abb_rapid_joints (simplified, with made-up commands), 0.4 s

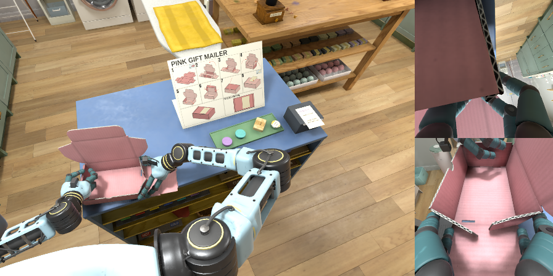R joints 59 57 -94 102 117 -32 20, 424 -86 827, 6 76 -65, 100 -9 0, 112, tips 18 -79 125, 19 83 121, -19 69 130, -19 -64 132. L joints 32 43 -76 122 -16 -78 -20, 474 117 864, 84 2 -54, 11 97 21, 22, tips 18 26 131, 19 -13 132, -19 -24 131, -19 2 128. Torso joints 709. Base. Camera 26 -212 1627, 53 -17 -83, -27 -96 2
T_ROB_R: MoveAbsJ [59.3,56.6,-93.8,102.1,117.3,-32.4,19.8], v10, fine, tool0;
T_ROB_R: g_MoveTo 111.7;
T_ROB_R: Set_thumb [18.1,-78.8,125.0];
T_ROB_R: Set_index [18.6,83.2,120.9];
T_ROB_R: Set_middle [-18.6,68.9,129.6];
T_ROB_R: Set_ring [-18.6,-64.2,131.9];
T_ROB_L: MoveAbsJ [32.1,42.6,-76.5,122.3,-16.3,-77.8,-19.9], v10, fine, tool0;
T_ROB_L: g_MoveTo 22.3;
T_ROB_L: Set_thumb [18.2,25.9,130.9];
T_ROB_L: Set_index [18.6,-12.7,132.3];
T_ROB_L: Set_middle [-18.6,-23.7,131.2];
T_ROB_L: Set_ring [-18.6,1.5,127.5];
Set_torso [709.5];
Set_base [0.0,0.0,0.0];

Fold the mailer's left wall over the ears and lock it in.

T_ROB_R: MoveAbsJ [58.9,56.2,-93.8,101.4,117.4,-32.9,18.6], v10, fine, tool0;
T_ROB_R: Set_thumb [18.2,-78.2,125.1];
T_ROB_R: Set_index [18.6,78.9,123.7];
T_ROB_R: Set_middle [-18.6,68.3,129.7];
T_ROB_R: Set_ring [-18.6,-65.8,131.3];
T_ROB_L: MoveAbsJ [31.8,42.1,-76.8,120.2,-17.0,-76.3,-19.3], v30, fine, tool0;
T_ROB_L: g_MoveTo 7.1;
T_ROB_L: Set_thumb [18.2,25.7,131.0];
T_ROB_L: Set_index [18.6,-4.8,129.5];
T_ROB_L: Set_middle [-18.6,-24.0,131.5];
T_ROB_L: Set_ring [-18.6,0.8,126.9];
